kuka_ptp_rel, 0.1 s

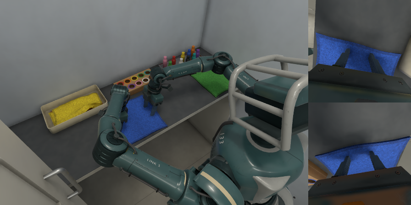R joints 101 12 -99 76 -74 72 -18, 514 38 18, 5 26 -96, -98 17 0, 58. L joints 115 28 -123 80 -76 83 125, 545 225 18, 4 25 -97, 99 -17 0, 57. Torso joints 246. Base. Camera 26 445 781, 49 -45 -75, -68 -73 -2

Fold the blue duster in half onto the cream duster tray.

R: PTP_REL {A1 0.06, A2 0.13, A3 0.00, A4 0.27, A5 -0.02, A6 -0.02, A7 0.14}
L: PTP_REL {A1 -0.01, A2 -0.06, A3 0.03, A4 -0.12, A5 0.02, A6 0.04, A7 -0.05}
